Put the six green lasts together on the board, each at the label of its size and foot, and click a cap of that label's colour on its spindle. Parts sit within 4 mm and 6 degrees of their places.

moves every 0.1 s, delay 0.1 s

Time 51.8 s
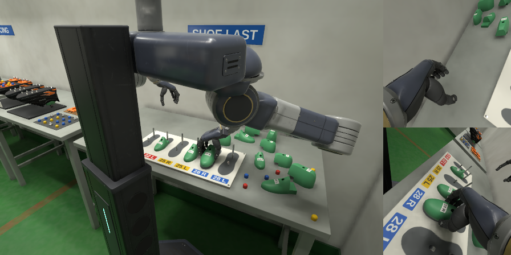C527 R518621435499600500411499546048t516516624i521579625m504579625r488577621l473576610e592560367 L468593524500600500412500452064t515492624i521413626m504414625r488413622l472411609e382556470

R500505499
R500504499
R500503499
hold
hold
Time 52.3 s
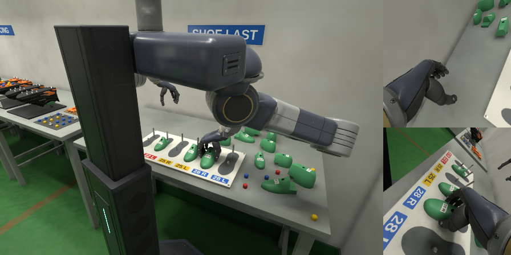C527 R518624435499600500411499546048t516516624i521579625m504579625r488577621l473576610e592561367 L468593524500600500412500452064t515492624i521413626m504414625r488413622l472411609e382556470

hold
Rt500516498i500491499m500496499r500497500
Rt499500500i500499500m500499500r500499500
Rt500499500i500502500m500502500r500502500l500502500
R500497498t500498500i500503500m500503500r500503500l500503500
R500489498t500498500i500504500m500504500r500504500l500505500
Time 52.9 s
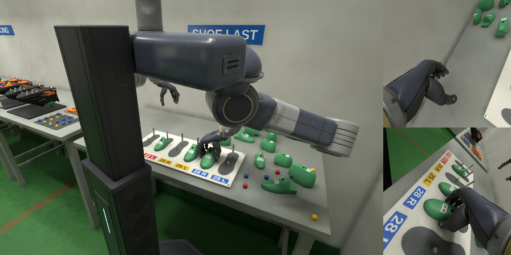C527 R519624435500600500411500546052t515514625i521581625m504580625r488578621l473577610e592561367 L468593524500600500412500452064t515492624i521413626m504414625r488413622l472411609e382556470

R500479499t500491500i500507500m500507500r500508500l500509500
R500468499500501500500m500507500r500508500l500510500e505482504
R503460499500502500500t500502500i500496500m500497500r500499500l500500499
R516462498500509500500t500514499m500495500
R531470497500518500500t500503500i500498500m500497500r500497500l500500499
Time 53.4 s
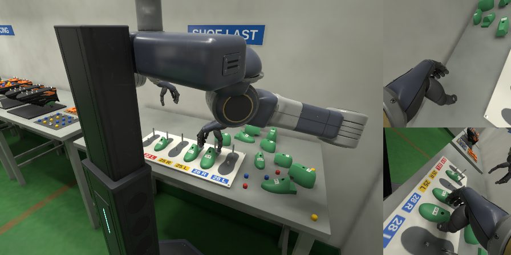C527 R519611435500600500412499548064t515507625i521586626m504587625r487586621l473587610e594554367 L468593524500600500412500452064t515492624i521413626m504414625r488413622l472411609e382556470

R543481497500525500500t500505500i500497500m500498500r500498500l500500499
R549491496499528500500t500497500i500499500m500498500e496489457
R550497497499529500500l500498500e494491460
R550499497500530500500e491494464
R550500497500530499500e491495469
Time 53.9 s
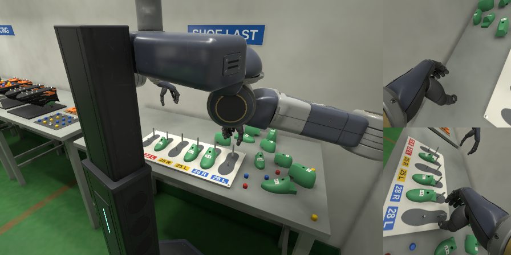C527 R542601435499600500442500582052t515514624i521581626m504581625r488581621l473583609e594547346 L468593524500600500412500452064t515492624i521413626m504414625r488413622l472411609e382556470

R550500497500529499500e491497476
R550499497500529500500e492498480
R550499497500530500500e493500485
R551500498500530499500e496499491
R550502498500529499500
